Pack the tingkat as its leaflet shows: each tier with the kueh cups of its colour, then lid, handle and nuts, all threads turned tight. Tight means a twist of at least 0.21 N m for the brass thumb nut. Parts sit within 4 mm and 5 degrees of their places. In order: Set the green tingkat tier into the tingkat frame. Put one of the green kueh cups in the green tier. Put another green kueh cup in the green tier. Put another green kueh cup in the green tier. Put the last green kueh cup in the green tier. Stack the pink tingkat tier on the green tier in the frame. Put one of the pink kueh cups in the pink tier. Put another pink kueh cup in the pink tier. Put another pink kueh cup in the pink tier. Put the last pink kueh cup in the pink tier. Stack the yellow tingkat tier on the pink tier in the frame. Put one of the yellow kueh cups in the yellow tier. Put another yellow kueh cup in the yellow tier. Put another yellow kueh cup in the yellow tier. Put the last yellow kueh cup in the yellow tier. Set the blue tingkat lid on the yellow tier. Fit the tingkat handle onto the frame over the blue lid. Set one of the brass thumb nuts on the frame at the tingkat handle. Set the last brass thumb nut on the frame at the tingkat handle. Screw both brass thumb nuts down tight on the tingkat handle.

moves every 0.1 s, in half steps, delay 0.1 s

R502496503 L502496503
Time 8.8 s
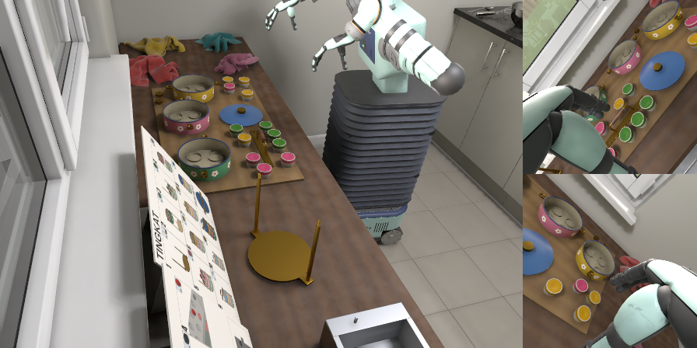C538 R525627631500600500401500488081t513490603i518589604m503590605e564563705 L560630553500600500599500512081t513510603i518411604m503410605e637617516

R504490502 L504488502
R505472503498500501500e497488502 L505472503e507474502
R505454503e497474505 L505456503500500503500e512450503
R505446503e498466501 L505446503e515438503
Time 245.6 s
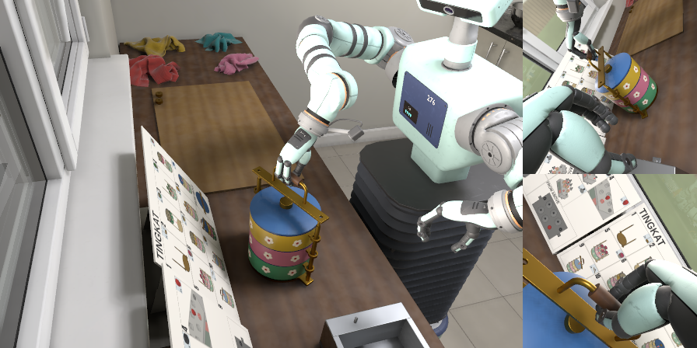C538 R522634416501600506420504441000t512537602i517544604m503541603e538587503 L585629372493600504586508450038t513486604i518435605m504435605e661635359

R501496504499504498500
R501498504498506497500
R501498504t502514494i499490496
hold
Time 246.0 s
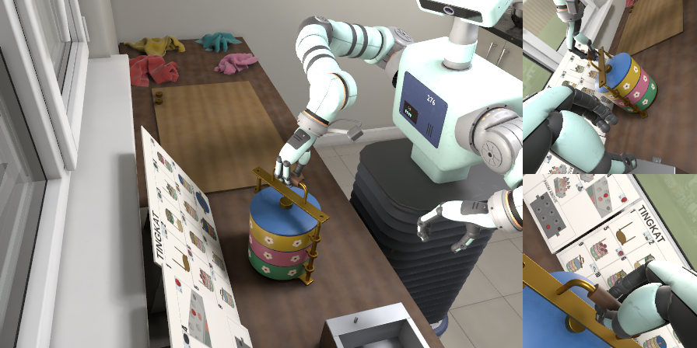C538 R522635417503600505418505443000t512537602i518544605m503541604e538587504 L585629372493600504586508450038t513486604i518435605m504435605e661635359

hold
R502496503500502500500
R502496503500504500500
R502494503498506501500
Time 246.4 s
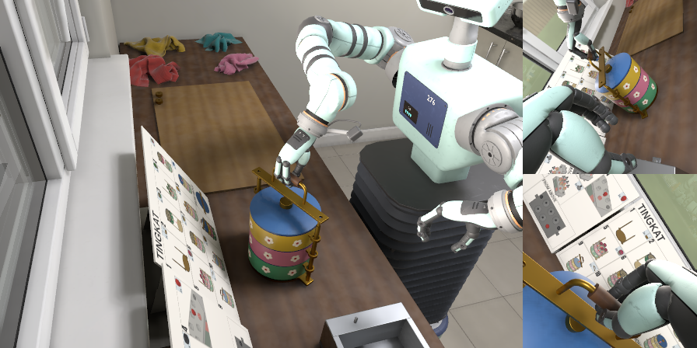C538 R522635417503600505417505444000t512537602i517544605m503541604e538587504 L585629372493600504586508450038t513486604i518435605m504435605e661635359

hold
R502496503500502500500
hold
hold
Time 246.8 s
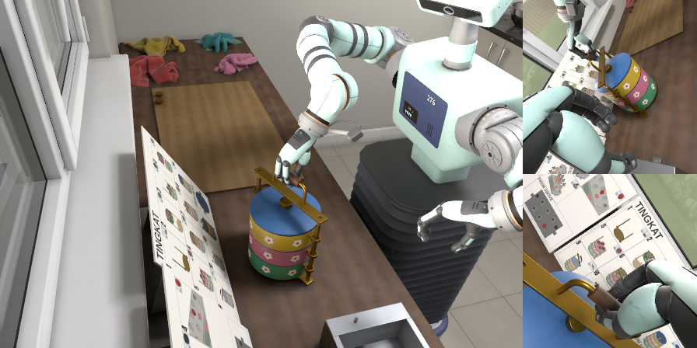C538 R522635417503600504416505446000t512537602i517544605m503541604e538587503 L585629372493600504586508450038t513486604i518435605m504435605e661635359

hold
R501500504
R501504504
R502506503
R501506502
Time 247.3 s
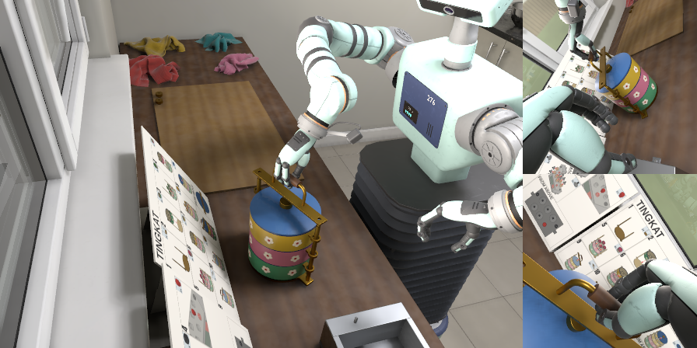C538 R522636417503600504416505446000t512537602i517544605m503541604e538587503 L585629372493600504586508450038t513486604i518435605m504435605e661635359

R501506502
R501506504
R501506504
R501504504
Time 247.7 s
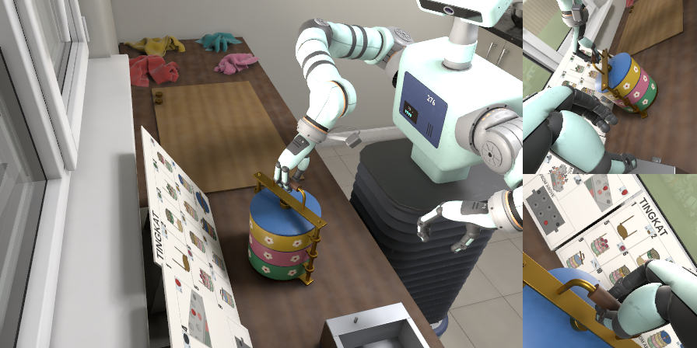C538 R522639417503600504416505446000t512537602i517544605m503541604e537589503 L585629372493600504586508450038t513486604i518435605m504435605e661635359

R502500503
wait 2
R502496503t502511495i500493497
Rt501504498i500498499m500499499
Rt500499500i500501500m500501500
Rt500499500i499501500m500502500
Rt500498500i500502500m500502500
